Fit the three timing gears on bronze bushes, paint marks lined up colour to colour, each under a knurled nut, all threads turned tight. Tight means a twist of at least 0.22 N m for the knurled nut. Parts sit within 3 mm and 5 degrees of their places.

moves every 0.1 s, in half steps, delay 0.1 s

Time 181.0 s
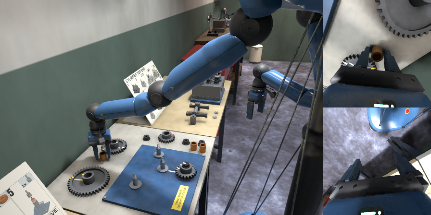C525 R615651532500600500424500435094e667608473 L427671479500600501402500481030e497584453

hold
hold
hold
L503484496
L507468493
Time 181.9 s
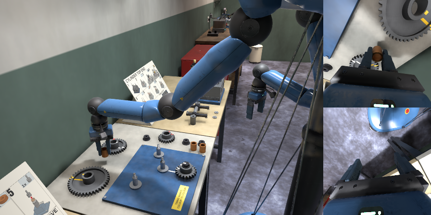C525 R615651532500600500424500435094e667608473 L432661473500600501402500481029e506594449

L563476431
L563480429
L562482429
L562482429
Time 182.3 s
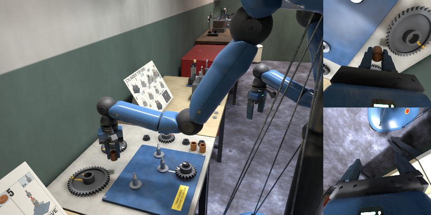C525 R615651532500600500424500435094e667608473 L446656458499600500402499481029e522606440

L563482429
L563482429
L561482431
L556486436
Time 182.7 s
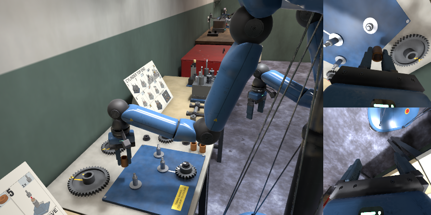C525 R615651532500600500424500435094e667608473 L461651441499600500402499481029e539613432

L545494450
L530500465
L516500481
hold
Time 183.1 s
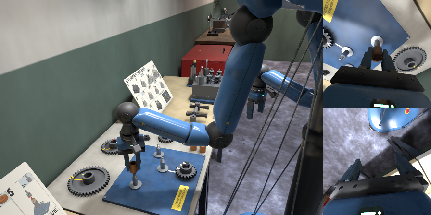C525 R615651532500600500424500435094e667608473 L469651433500600500402500481029e546614430

hold
L498512500
L498524500
L500528500
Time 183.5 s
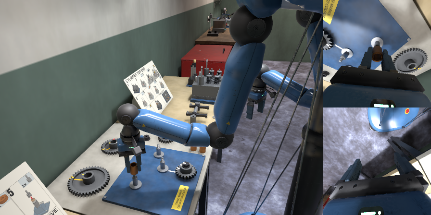C525 R615651532500600500424500435094e667608473 L469653433500600500402500481029e546614430

L500528500
L500528500
L500528500
L500528500
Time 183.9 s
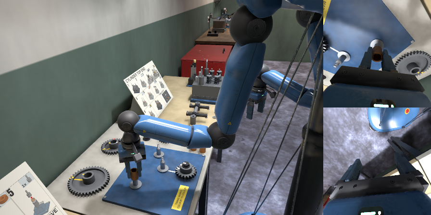C525 R615651532500600500424500435094e667608473 L469660433500600500402500481029e547614430

L500528500
L500526500
L500522500
L500514500
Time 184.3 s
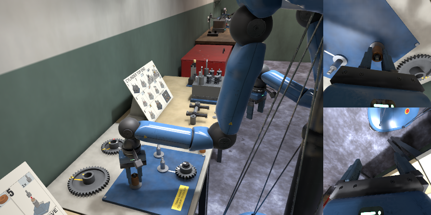C525 R615651532500600500424500435094e667608473 L469666433500600500402500481029e548615430

hold
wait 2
L500502500500500500514
hold
hold
